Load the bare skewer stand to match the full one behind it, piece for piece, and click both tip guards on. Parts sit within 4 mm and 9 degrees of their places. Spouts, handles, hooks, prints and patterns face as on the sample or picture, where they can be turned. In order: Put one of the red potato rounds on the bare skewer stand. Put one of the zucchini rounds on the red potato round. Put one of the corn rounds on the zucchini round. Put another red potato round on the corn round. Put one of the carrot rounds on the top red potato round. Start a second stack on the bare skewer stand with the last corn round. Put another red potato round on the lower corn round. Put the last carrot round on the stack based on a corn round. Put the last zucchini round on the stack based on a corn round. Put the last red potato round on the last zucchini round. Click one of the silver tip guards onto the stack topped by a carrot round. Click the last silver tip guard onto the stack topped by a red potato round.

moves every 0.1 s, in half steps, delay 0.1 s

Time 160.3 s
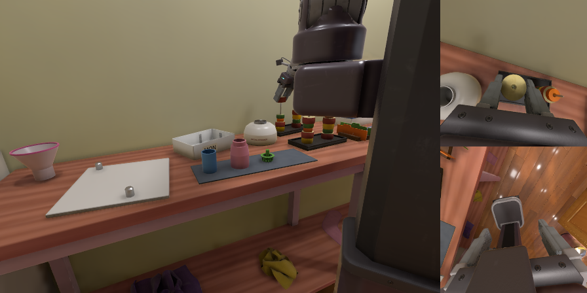C519 R656511389500600500588500452094e644400347 L569532506473584548587500549044e572430434

L500548497
L500564497
L498568499
L498560499
L498542499
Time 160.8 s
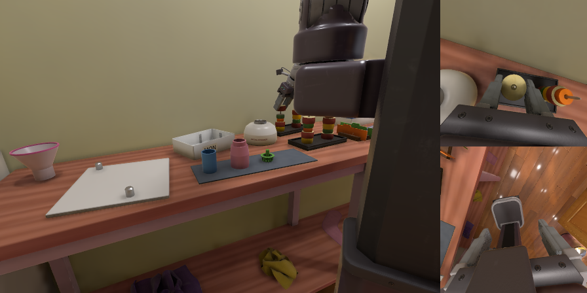C519 R656511389500600500588500452094e644400347 L569543506473583548587500549044e574439437

L500516497
L500498497
hold
L500496497
hold
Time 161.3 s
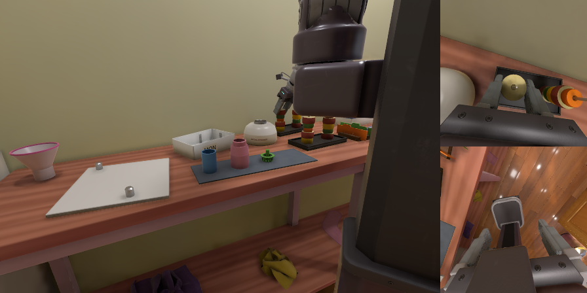C519 R656511389500600499588500452094e644400347 L569546506473584548587500549044e574441438

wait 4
L500496497
hold
hold
L500496497500500500513
hold
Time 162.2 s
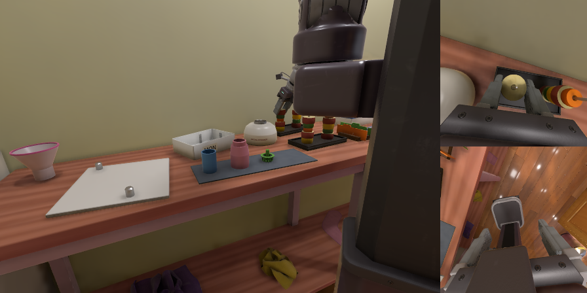C519 R656511389500600499588500452094e644400347 L569546506474584548587500549043e574441438

hold
hold
L502488494
L506472487
L509448479
L514424470
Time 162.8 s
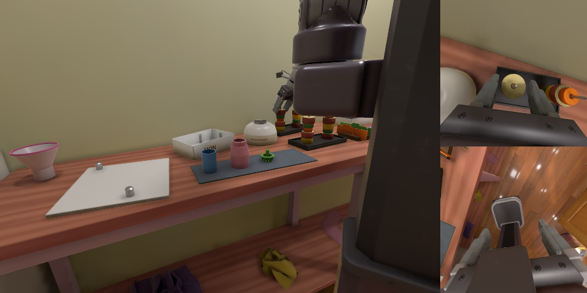C519 R656511389500600499588500452094e644400347 L570544505474584548587500549056e574439437

L513408462500496500500
L506408451500490500500
L485428439500484500500
L455460428498478499500
L431488423497474500500
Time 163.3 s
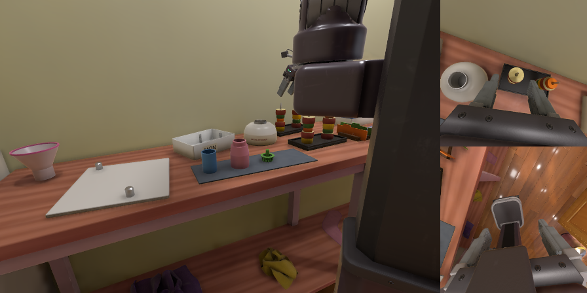C519 R656511389500600499588500452094e644400347 L572524496472583547585499553056e574420425

L421506420499472502500
L418512420499470502500e471486485
L418512420500468500500e472488487
L419512419500466500500
L419514419499466502500
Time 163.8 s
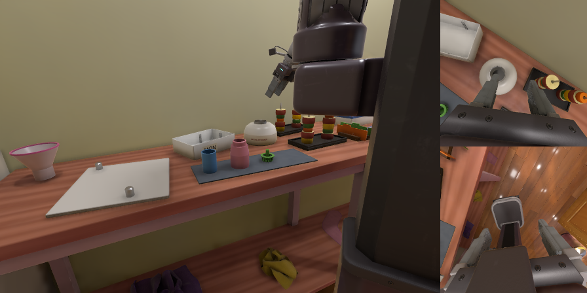C519 R656511389500600499588500452094e644400347 L553522477461584539570499571056e566414418

L419512419497466500500
L419512419497464500500
L419512419500464500500
L419512419500464500500
L420512417499462502500
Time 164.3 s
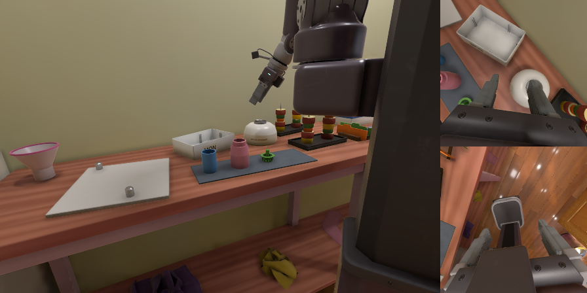C519 R656511389500600499588500452094e644400347 L530526455451584523543499591056e557413414

L420512417499462502500
L422512419499462502500
L422510419499462502500
L420510417499462502500
L420510417499462502500
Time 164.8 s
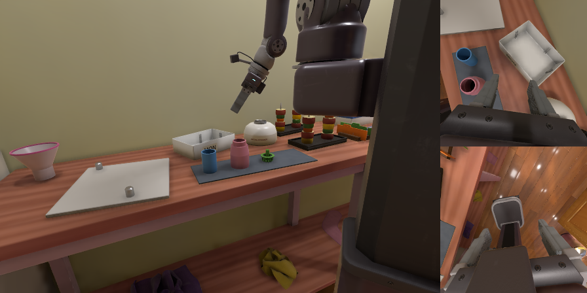C519 R656511389500600499588500452094e644400347 L509529434446584506510500599056e546414410

L423512417499462502500
L423510417500462503500
L423510417500462503500
L423510417499462502500
L425510418499464502500
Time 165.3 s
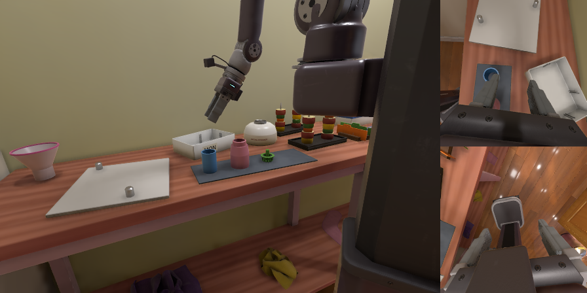C519 R656511389500600500588500452094e644400347 L489533413447584488477499597056e531417404

L423510420499464502500
L423510420499466502500
L425512418499466502500
L426516420499468502500
L426522422499468502500
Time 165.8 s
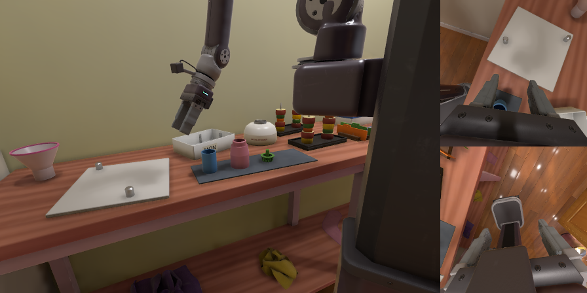C519 R655511389500600500588500452094e644400347 L469536393454584472447500585056e514421397

L430532425499470502500
L433542427500472500500
L437550431502474501500
L441554437500476503500
L450552447499482502500
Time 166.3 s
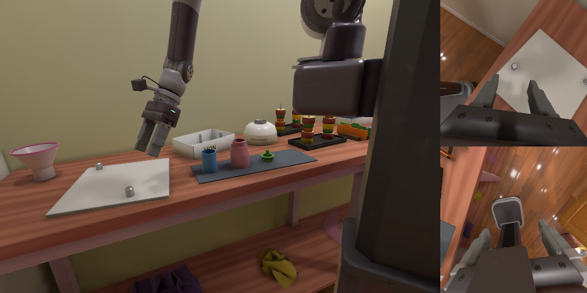C519 R655511389500600500588500452094e644400347 L450546374464584461427500568056e497433388

L463542463499490502500
L479526478
L493510489
hold
hold
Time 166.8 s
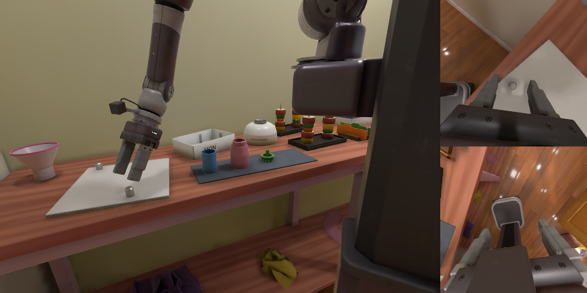C519 R655511389500600500588500452094e644400347 L442556366467584457421500562056e489443384

hold
hold
L502500501
L503500503
L503500503
hold
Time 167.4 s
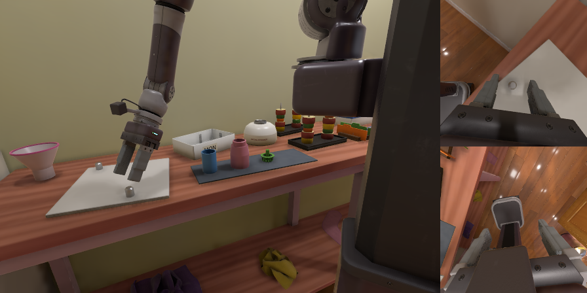C519 R655511389500600500588500452094e644400347 L442556366466584457421500562056e489443384

hold
hold
L498512496500500500479
L497524495
L497532495
L498534499
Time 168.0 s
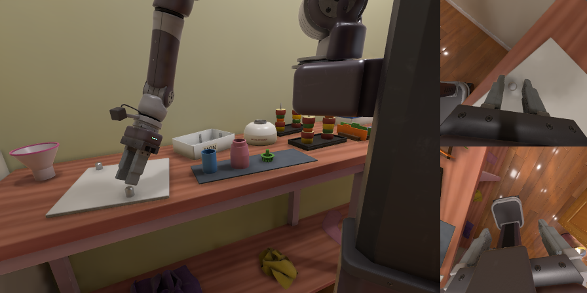C519 R655511389500600500588500452094e644400347 L441560365466584457421500562035e488446384

Re500502500 L500532500e486528501
L503526500
L501516498
hold
hold
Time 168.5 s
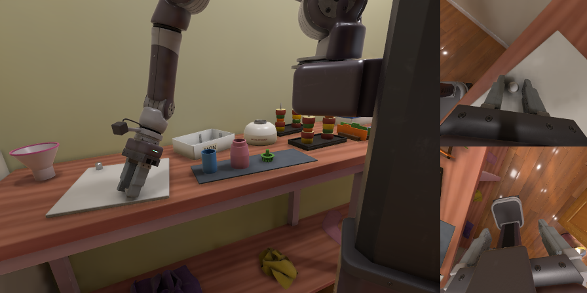C519 R655511389500600500588500452094e644400347 L441567365467584457421500562035e486453384

hold
hold
L503498500500500500465
hold
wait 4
L502476501
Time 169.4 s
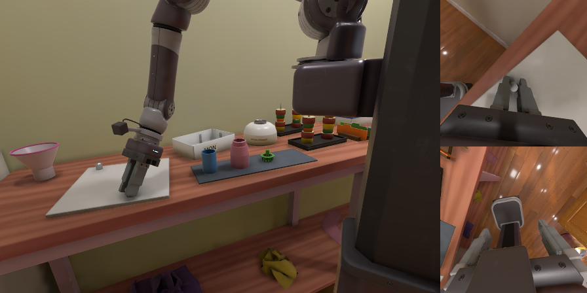C519 R655511389500600500588500452094e644400347 L441567365467584457421500562018e486453384

L503452503
L518428512500506500500
L533416526500512500500
L550416543500518500500
L561424555498522499500
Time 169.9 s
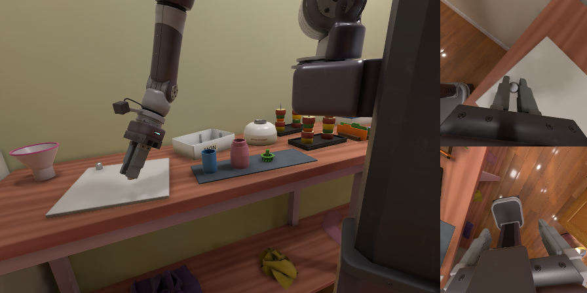C519 R655511389500600500588500452094e644400347 L443553368464584459424499565018e491440385

L571438562498526499500
L574450568500528497500
L579464574501530498500
L582474577501532498500
L585482576500534500500
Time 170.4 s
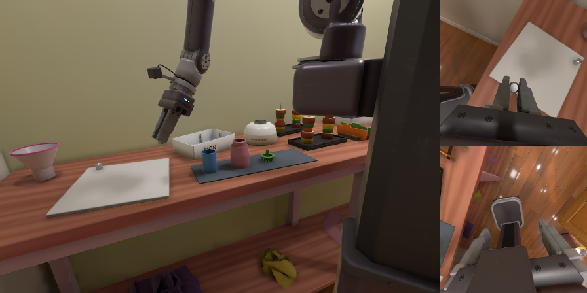C519 R655511389500600500588500452094e644400347 L461538385455584468442500581018e508423393

L585486576501534498500
L584488578501536498500
L585490579501536498500
L585490579501536498500
L586488578500538497500
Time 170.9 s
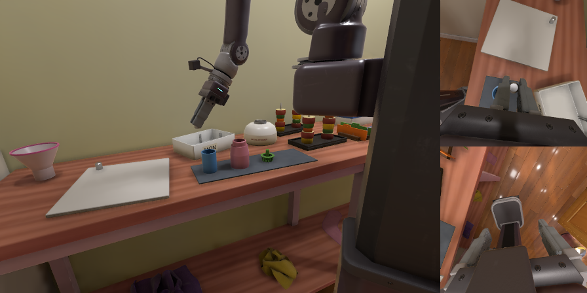C519 R655511389500600500588500452094e644400347 L483534405447583484470500595018e526418401

L585488579500538497500
L585488579501538498500
L587488581501540498500
L588488579501540498500
L586488578501540498500
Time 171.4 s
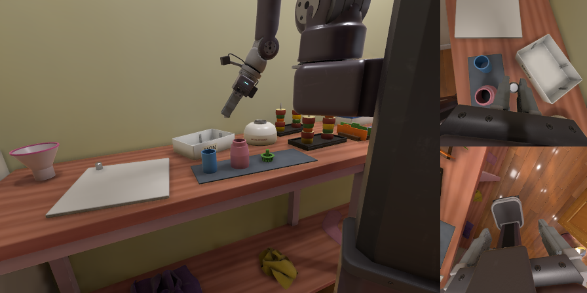C519 R656511389500600499588500452094e644400347 L503531424445584500500500600018e543415407

L587486581501540498500
L587486581501540498500
L588486579501540498500
L588486579500538500500
L588486579500538500500
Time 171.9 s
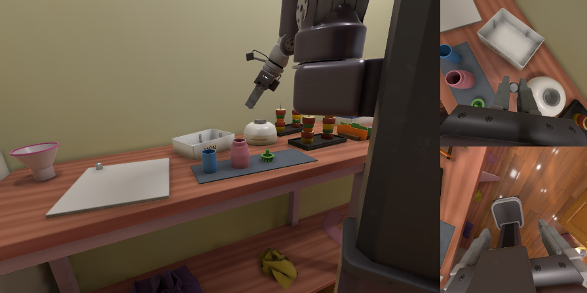C519 R656511389500600499588500452094e644400347 L525528445449584519535500594018e556413411

L588488579500538497500
L588488579500538497500
L586488578501538498500
L588490576503536500500
L589492577501536498500
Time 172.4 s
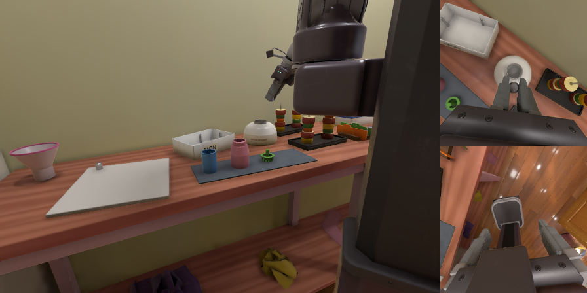C519 R656511389500600500588500452094e644400347 L548525466458584534564501577018e566414416

L589496577500534500500
L588500579501534498500
L589502577501532498500
L588502576501530498500
L588504576503530500500
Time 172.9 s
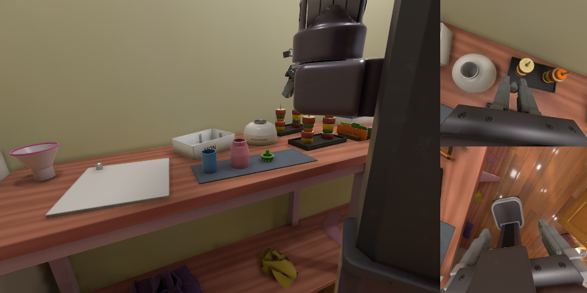C519 R656511389500600500588500452094e644400347 L573525488472584546586500552018e575419423

L586506575503526500500
L581504571501522498500
L566502556
L547502538501506498500
L525500520
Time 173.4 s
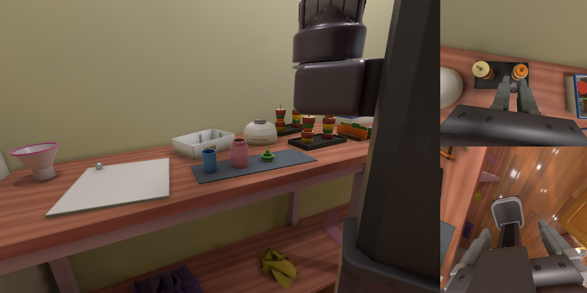C519 R656511389500600500588500452094e644400347 L594527507482584551594500534018e583430431

hold
hold
hold
hold
hold
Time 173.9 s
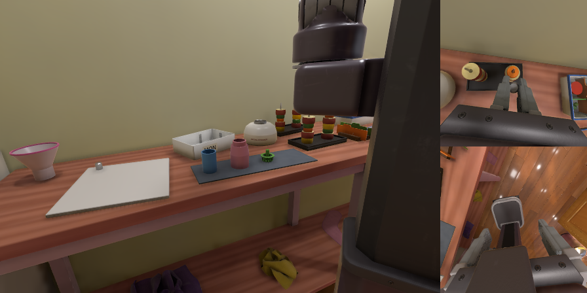C519 R656511389500600499588500452094e644400347 L597527509483584551594500533018e585432432

L500498497
L498498496
hold
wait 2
L493498518
L487500536
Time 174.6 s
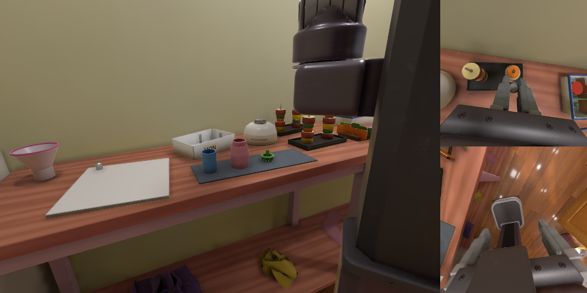C519 R656511389500600499588500452094e644400347 L597527509483584551594500533018e585432432

L482504545
L482508542
L490512525
L497518507
L500520500
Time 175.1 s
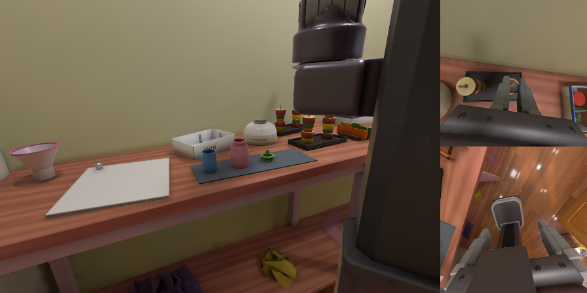C519 R656511389500600499588500452094e644400347 L594529519482584551594500533018e583439437

L500522497
L500522497
L500524497
L501522498
L500526497
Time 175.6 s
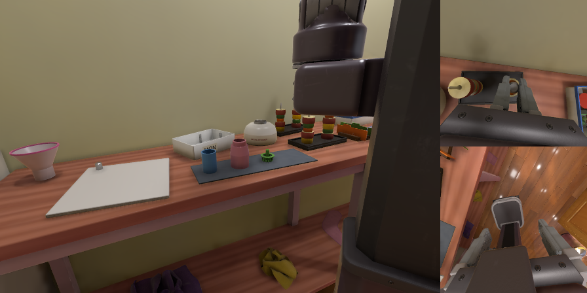C519 R656511389500600500588500452094e644400347 L594535520483584552594499533018e583443439

L500528497
hold
hold
hold
L500518497
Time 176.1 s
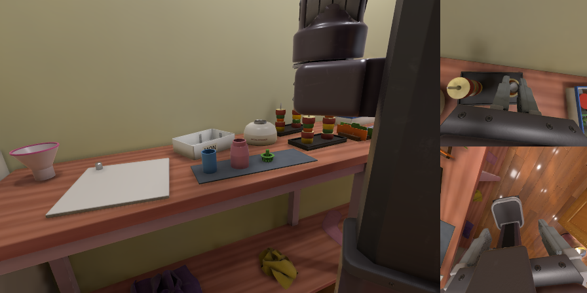C519 R656511389500600500588500452094e644400347 L594536519482583553594499533019e583444439

L500510497
L500500497
L500494497
L500492497
hold
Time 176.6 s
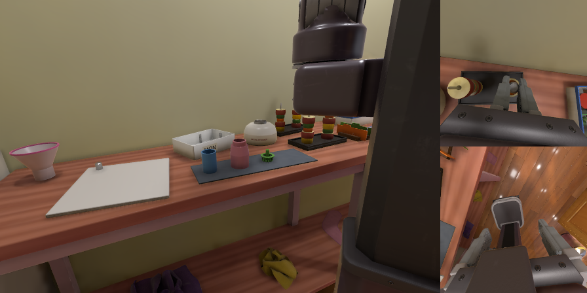C519 R656511390500600499588500452094e644400347 L594536519482584551595500533018e583443439

hold
L500492497500500500517
hold
hold
hold
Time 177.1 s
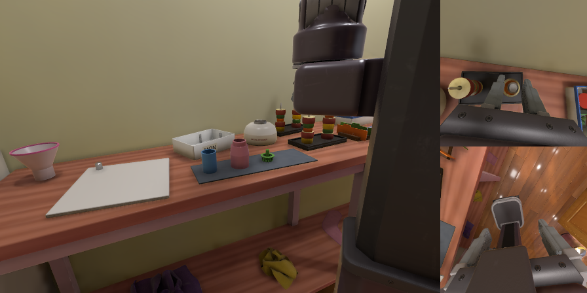C519 R656511389500600500588500452094e644400347 L594535519482584551595500533035e583443439

L502490494
L503472487
L499448473500498500500
L489430460500496500500
L465438451500492500500
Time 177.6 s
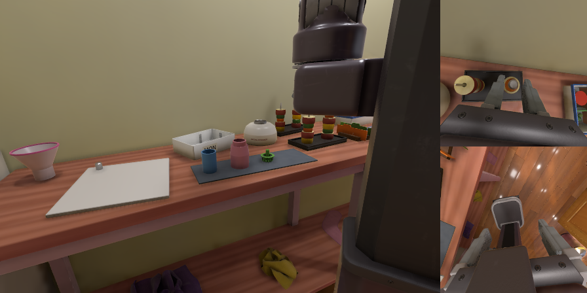C519 R656511389500600499588500452094e644400347 L594529517482584551594500533035e583437436

L433466446500486500500
L410492445500482500500
L402506446499482502500
L399510447499480502500
L399510447499478502500
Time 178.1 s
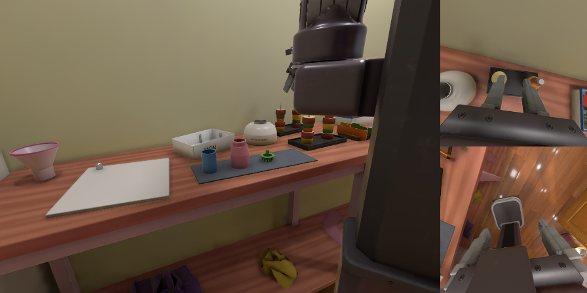C519 R656511389500600499588500452094e644400347 L577521504477584549590499544035e575423429

L399510447499478502500
L399510447500478500500
L400510445500478500500
L400510445499476502500
Re500502500 L399510447499476502500e457492496
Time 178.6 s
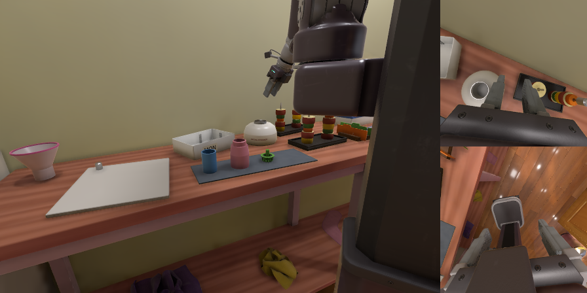C519 R656511389500600499588500452094e644400347 L551524491468584544580499560035e563419425

L399510447499476502500
L402510446499474502500
L403508445499474502500
L400508445500474500500
L400508445502474501500
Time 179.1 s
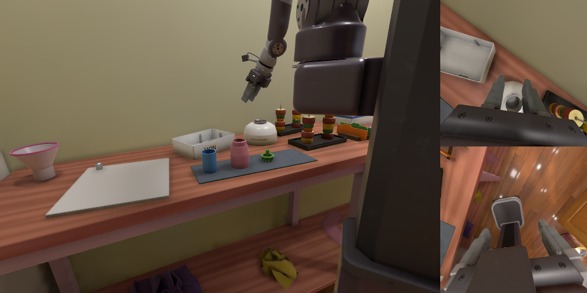C519 R656511389500600499588500452094e644400347 L527527479460584536567500575035e551418422

L400508445500474503500
L400508445499474502500
L402508446499474502500
L403508445500474500500
L403508445500474500500
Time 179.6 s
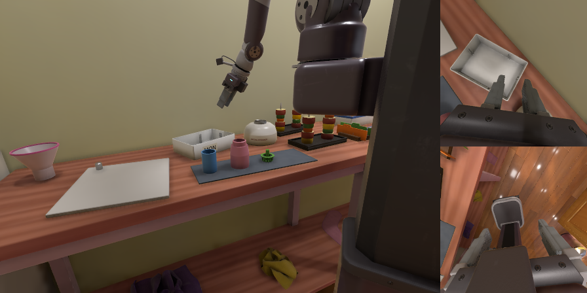C519 R656511389500600499588500452094e644400347 L499529465452584525546500589035e538419419

L403508445499474502500
L402508443500474503500
L402508443500474503500
L403508445499474502500
L403508448499474502500
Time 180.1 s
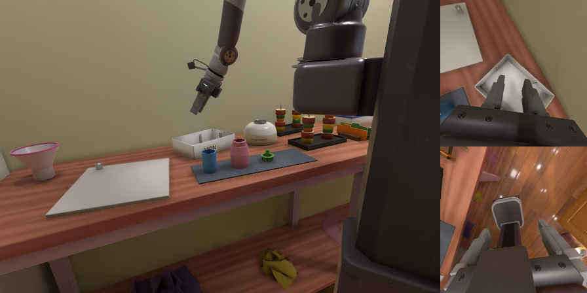C519 R655511389500600499588500452094e644400347 L476532452448584515527500596035e523422415

L405508446499476502500
L403506445499476502500
L403506445502476501500
L405506446502476501500
L405506446499478502500
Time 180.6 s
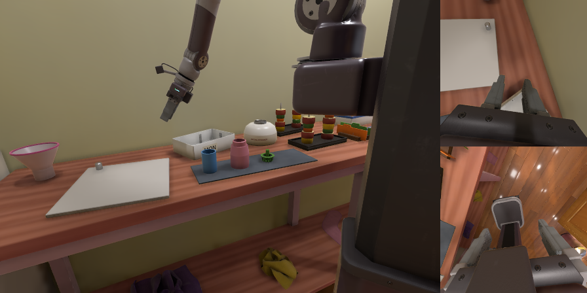C519 R655511389500600500588500452094e644400347 L447535437446584501502500600035e508428411

L403508448499478502500
L405514449499478502500
L408522449500480503500
L409530450502480501500
L411538451500480500500
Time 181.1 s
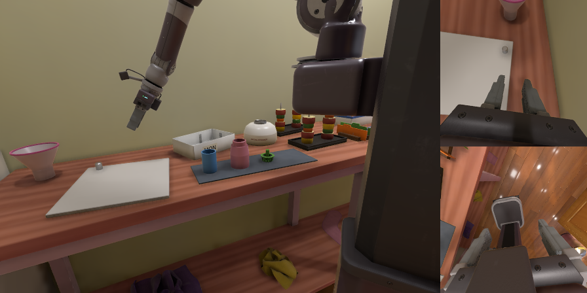C519 R655511389500600500588500452094e644400347 L425538425447584491484501599035e493438406

L416548455499482502500
L425556460500484503500
L438552465500488503500
L456542475
L473526486
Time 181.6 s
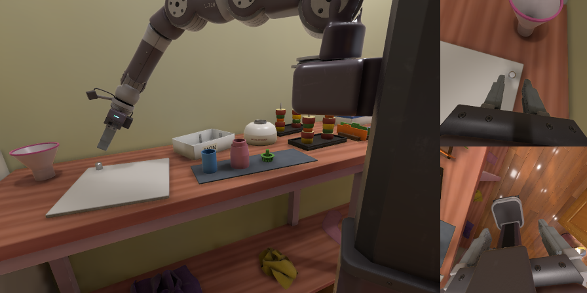C519 R655511389500600500588500452094e644400347 L401552413449584482467501595035e482461401

L489510494
L498500499
hold
hold
hold
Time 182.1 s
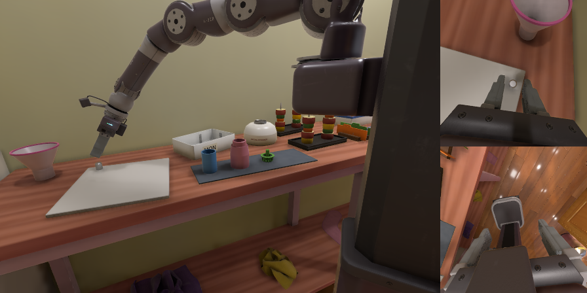C519 R655511389500600500588500452094e644400347 L398556411448584482467500594035e481468399

hold
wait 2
L498510499
L494524498
L493532497
L494534498
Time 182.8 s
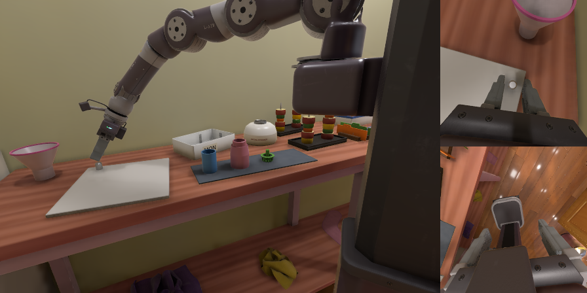C519 R655511389500600500588500452094e644400347 L397559411448584482467500594035e481472399

L498532499
L503528500
L503514500
hold
hold
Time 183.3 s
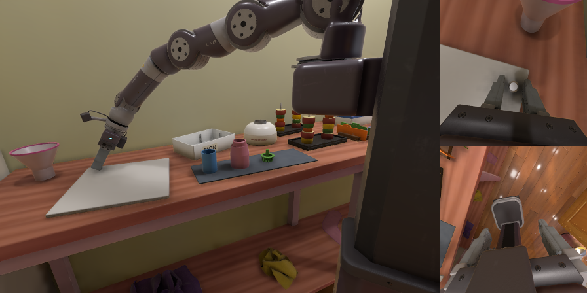C519 R655511389500600500588500452094e644400347 L396566411448584482467500594035e482483399

hold
hold
hold
L504496498
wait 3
L503496500501500498465
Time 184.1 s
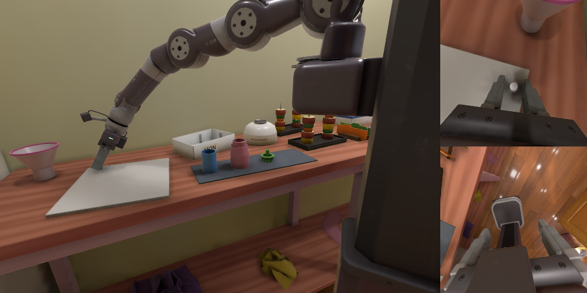C519 R655511389500600500588500452094e644400347 L396566411448584482467500594035e482482399

hold
hold
hold
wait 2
L504476498
L506454499
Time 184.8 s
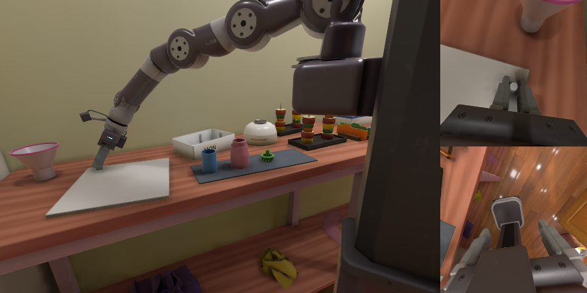C519 R655511389500600500588500452094e644400347 L396566411449584482467500594019e482482398

L519428508500504500500
L540416517500508500500
L561412526500512500500
L577422532498516499500
L587434539498518499500
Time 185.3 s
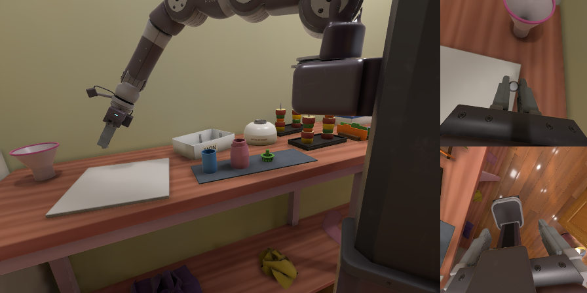C519 R655511389500600500588500452094e644400347 L403549414447584486473499596019e483456401

L591448543498520499500
L597462545500520497500
L600472548501522498500
L602480549500524500500
L605484549498524499500
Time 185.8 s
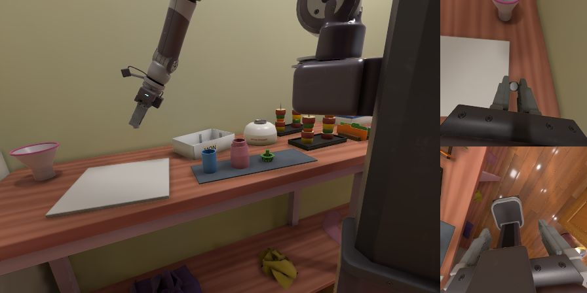C519 R655511389500600499588500452094e644400347 L429536427445584497493500600019e496434405

L605488549500524497500
Re500502500 L603488550501524498500e555468518
L605488552500526500500
L605488552500526500500
L603486550501526498500
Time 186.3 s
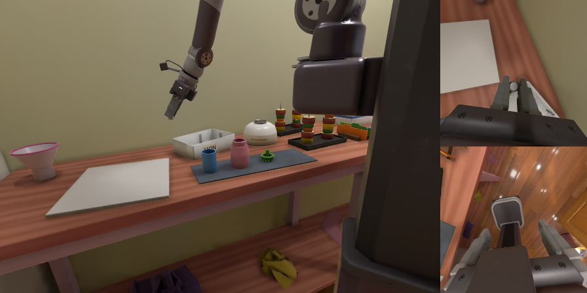C519 R655511389500600499588500452094e644400347 L456532440446584508515500599019e512424410

L603486550500528497500
L603486550498528499500
L602486549500528500500
L603486550501528498500
L603486550501526498500
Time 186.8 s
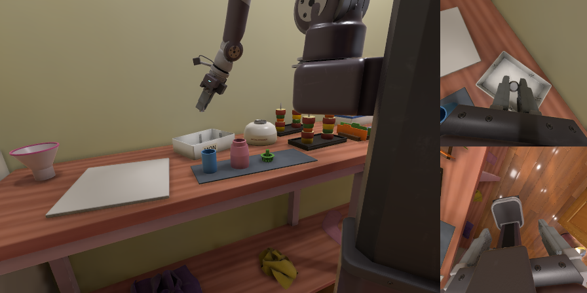C519 R656511389500600499588500452094e644400347 L480529452449584520537501593019e528419412

L603486550501526498500
L605486552501528498500
L605486552501528498500
L605486552500526500500
L605488552500526500500
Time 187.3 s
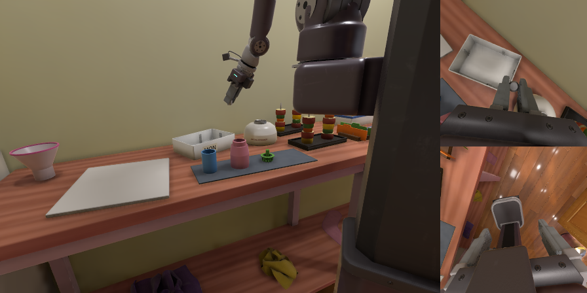C519 R656511389500600499588500452094e644400347 L510525467456584533560500580019e542416415

L605490549501526498500
L606494550501526498500
L605496552501524498500
L605498552500524500500
L606502550500522500500
